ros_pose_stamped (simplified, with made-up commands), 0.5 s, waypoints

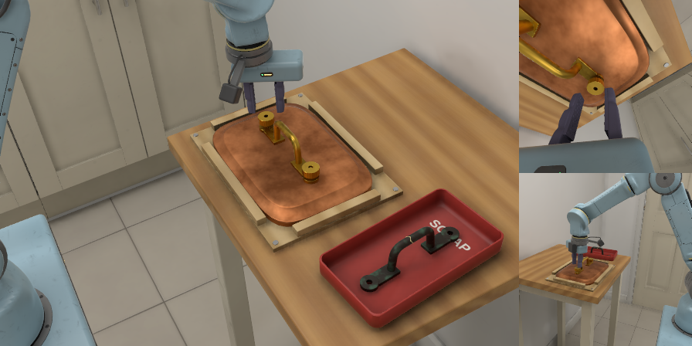R 540 56 73, 0 0 -100, -85 52 -1, 33. Camera 198 -744 709, 29 69 -67, 89 -45 -8
pose: {position: {x: 0.5400, y: 0.0562, z: 0.0731}, orientation: {x: -0.489, y: 0.872, z: -0.003, w: 0.000}}
gripper: {position: 0.0328}

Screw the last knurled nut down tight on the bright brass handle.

pose: {position: {x: 0.5392, y: 0.0399, z: 0.0734}, orientation: {x: -0.857, y: 0.514, z: -0.001, w: 0.001}}
gripper: {position: 0.0323}
